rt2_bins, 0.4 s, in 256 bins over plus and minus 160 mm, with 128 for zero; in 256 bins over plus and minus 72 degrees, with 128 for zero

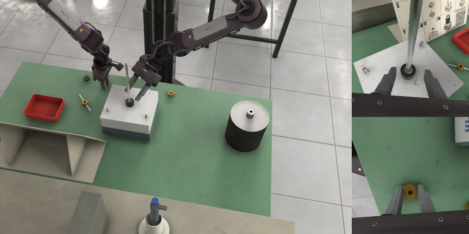R 330 -167 775, 0 0 -100, 100 -8 0, 27. L 479 11 923, 62 -44 -64, -58 -82 0, 52. Base. Camera 1376 309 2025, -59 -8 -80, -18 98 4

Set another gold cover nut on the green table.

0 128 128 128 128 128 128 218 129 128 126 128 128 128 135 128 128 128
